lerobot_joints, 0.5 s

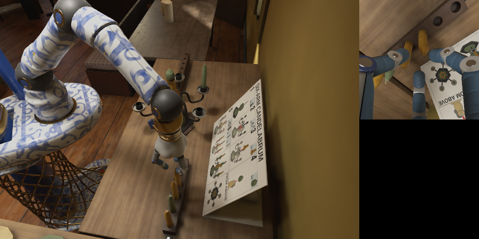R joints 38 44 -25 80 20 60 -53, 380 -439 930, -1 1 -100, 97 -24 -1, 31, tips 0 -23 147, 20 12 147, -20 12 146. Torso joints 538. Base. Camera 265 -824 1551, 25 64 -72, 91 -41 -5
{"j1.pos": 38.1, "j2.pos": 44.5, "j3.pos": -25.2, "j4.pos": 80.2, "j5.pos": 20.0, "j6.pos": 60.3, "j7.pos": -53.0, "grip.pos": 22, "thumb_x.pos": 0.0, "thumb_y.pos": -23.4, "thumb_z.pos": 146.8, "index_x.pos": 20.1, "index_y.pos": 11.9, "index_z.pos": 146.5, "middle_x.pos": -20.2, "middle_y.pos": 11.8, "middle_z.pos": 146.2, "t1.pos": 538.0, "forward.pos": 0.0, "left.pos": 0.0, "turn_left.pos": 0.0}

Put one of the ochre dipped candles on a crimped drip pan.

{"j1.pos": 37.8, "j2.pos": 45.3, "j3.pos": -24.9, "j4.pos": 79.3, "j5.pos": 20.4, "j6.pos": 60.0, "j7.pos": -52.4, "grip.pos": 22, "thumb_x.pos": 0.0, "thumb_y.pos": -23.5, "thumb_z.pos": 146.3, "index_x.pos": 19.7, "index_y.pos": 11.2, "index_z.pos": 146.0, "middle_x.pos": -20.4, "middle_y.pos": 12.0, "middle_z.pos": 146.3, "t1.pos": 538.1, "forward.pos": 0.0, "left.pos": 0.0, "turn_left.pos": 0.0}
